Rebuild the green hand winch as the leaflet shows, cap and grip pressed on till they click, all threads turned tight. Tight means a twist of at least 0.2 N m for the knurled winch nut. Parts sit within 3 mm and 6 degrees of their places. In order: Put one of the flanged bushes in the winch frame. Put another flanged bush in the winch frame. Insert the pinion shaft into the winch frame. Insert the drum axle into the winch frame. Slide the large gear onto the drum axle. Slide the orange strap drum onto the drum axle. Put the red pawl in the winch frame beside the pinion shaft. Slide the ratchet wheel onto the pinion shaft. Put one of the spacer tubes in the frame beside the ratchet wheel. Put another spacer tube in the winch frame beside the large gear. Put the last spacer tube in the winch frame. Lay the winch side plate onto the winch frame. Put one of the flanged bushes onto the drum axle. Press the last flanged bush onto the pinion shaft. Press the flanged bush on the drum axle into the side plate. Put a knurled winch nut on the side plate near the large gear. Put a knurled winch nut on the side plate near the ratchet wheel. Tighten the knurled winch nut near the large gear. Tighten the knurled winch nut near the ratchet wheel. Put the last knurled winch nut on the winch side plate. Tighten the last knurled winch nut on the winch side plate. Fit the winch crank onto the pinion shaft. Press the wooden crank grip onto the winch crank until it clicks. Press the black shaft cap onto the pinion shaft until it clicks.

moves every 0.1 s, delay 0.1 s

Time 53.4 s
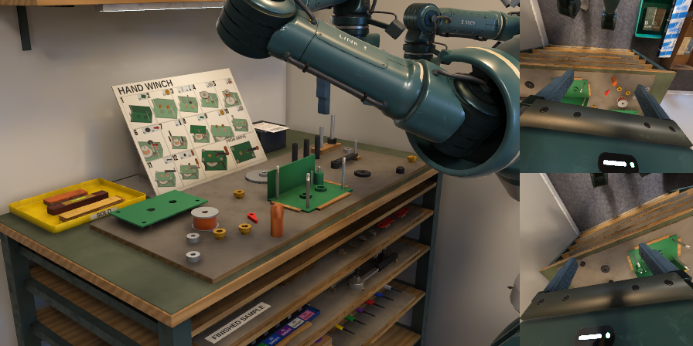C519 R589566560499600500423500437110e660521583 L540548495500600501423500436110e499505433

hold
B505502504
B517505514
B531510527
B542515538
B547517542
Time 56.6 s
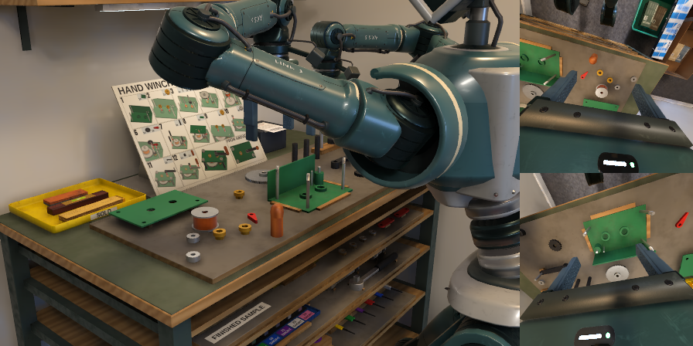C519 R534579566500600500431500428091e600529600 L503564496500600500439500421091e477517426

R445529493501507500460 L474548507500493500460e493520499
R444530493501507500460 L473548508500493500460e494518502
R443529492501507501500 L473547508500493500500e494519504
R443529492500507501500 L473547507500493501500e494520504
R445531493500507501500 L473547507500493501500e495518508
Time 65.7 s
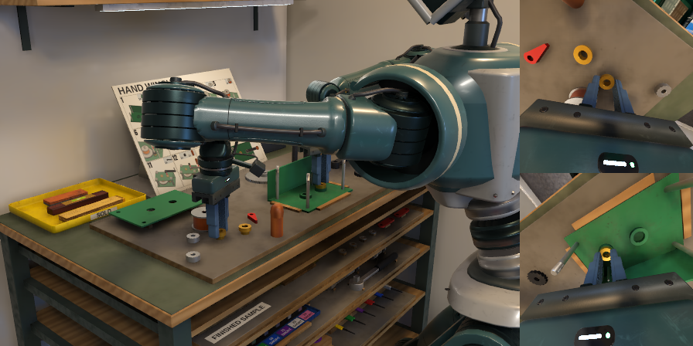C519 R538609569500600500417500443015e604543602 L479613504501600500457500410025e471538432

hold
R500498500e500495500 L501498501
R501485503 L505488505
R502471510 L511480512
R505468528501502501500 L523484526
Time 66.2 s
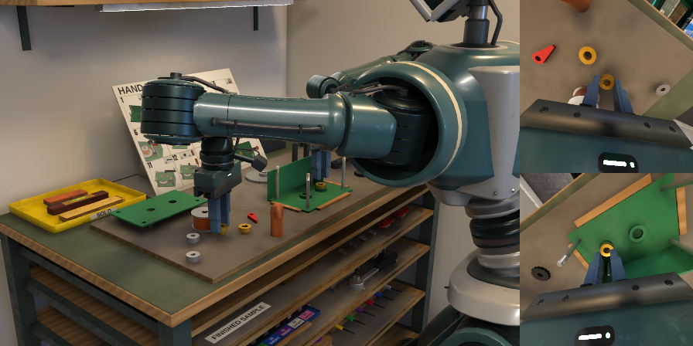C519 R538603571500600501417500444015e605539603 L482608507501600500457500410024e471535434

R508471546503504502513 L533493539e501493546
R510478556503504502500 L538499545e504494553
R511481559504504502500 L539500544
R511482560504505502500 L539500544
R511484560504505502500 L539500544
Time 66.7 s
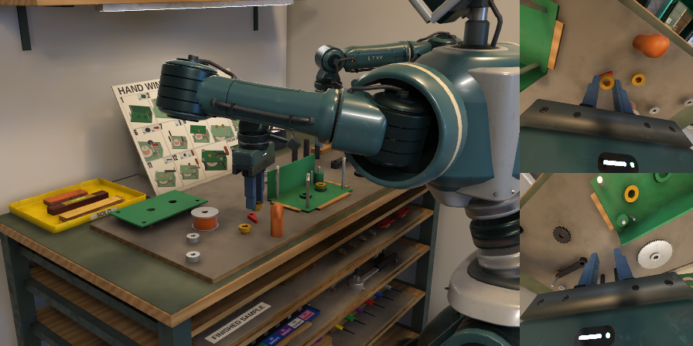C519 R544590601496600507413500450028e620536604 L502606530501600499457500410024e474533462

R511487561504505502500e514496500 L538500545
R511489561504504502500e512495499 L538500544
R512490561505504502500 L538500544
R512492561505505502500 L536500542
R511494562505505502500 L526504530
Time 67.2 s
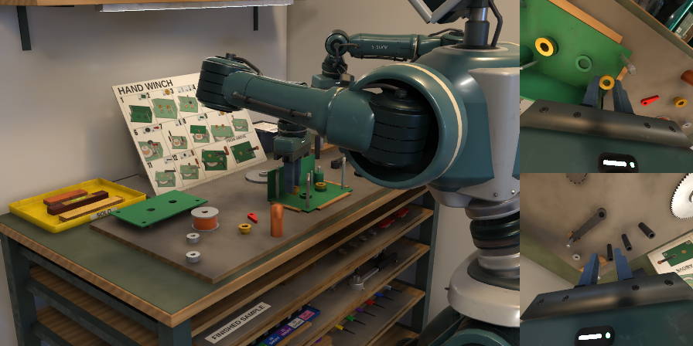C519 R551583635493599514409500458028e625534604 L524606554501600499457500410024e488536489

R511496561505505502500 L514509516
R511496562505505502500 L505506507
R510497559505504501500 L501502502
R507503542504503501500
R504507524
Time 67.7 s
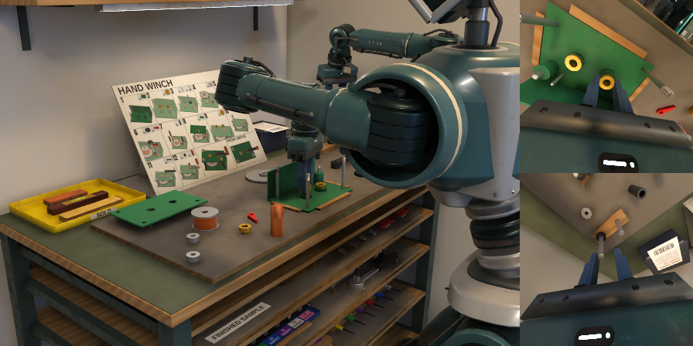C519 R557582665492597522406500466028e617535604 L528608558501600500457500410024e492538494

R501505511
hold
R499501500501501500500
hold
hold
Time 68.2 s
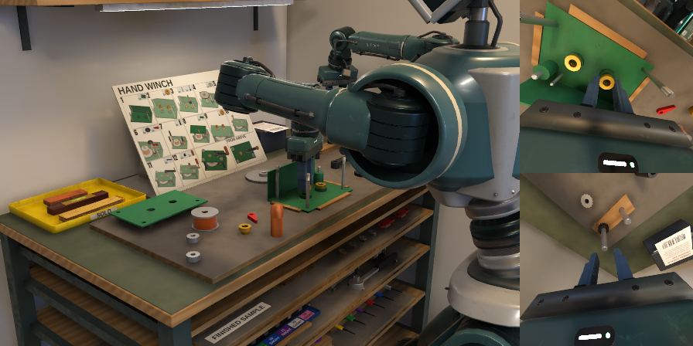C519 R557584668492597523406500467028e615536604 L527608558501600500457500410024e492538494

L500501499503500506500
L500502499506500512500e505486503
L501502500504500509500
L500502500
L499503500499500497500
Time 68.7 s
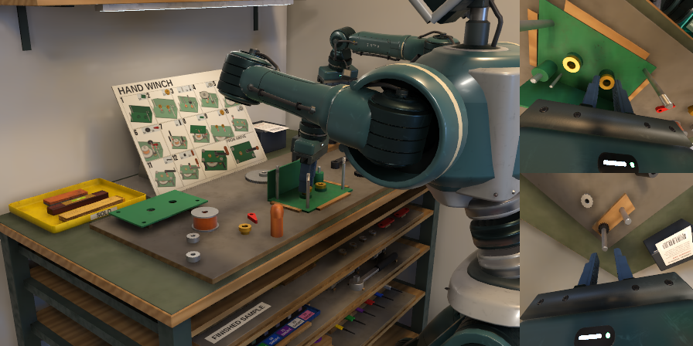C519 R557584668492597523406500467028e615536604 L528609558489599505457500410024e494534495

L500503500498500494500
L500502500497500493500
L499503500496500493500
L499504500497500495500
L499505500
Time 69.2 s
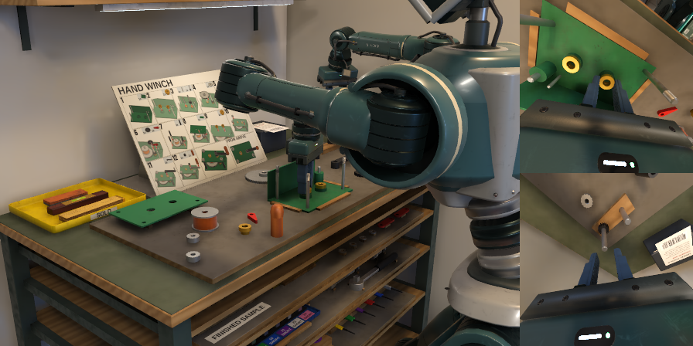C519 R557584668492597523406500467028e615536604 L527610558501600500457500410024e492538494

hold
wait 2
L500502499
L500500500500500501510
L500500500500500501508
hold
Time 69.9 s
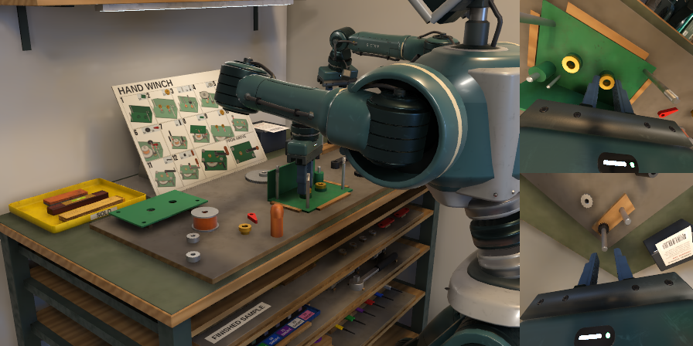C519 R557584668492597523406500467028e615536604 L527610558501600500457500410032e492538494

hold
L500499499
L501494499
L502491499
L502493499
